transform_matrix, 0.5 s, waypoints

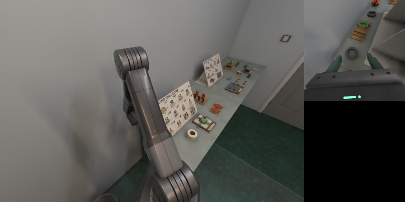R 496 283 93, 71 3 -70, 4 -100 0, 80. Base. Camera -88 29 789, 73 24 -64, 32 -95 0
matrix: 0.702 0.038 0.711 0.496 0.029 -0.999 0.025 0.283 0.711 0.003 -0.703 0.093; gripper: 0.080
base: 0.000 0.000 0.000

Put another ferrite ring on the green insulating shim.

matrix: 0.657 0.028 0.753 0.539 0.017 -1.000 0.022 0.300 0.754 -0.002 -0.657 0.049
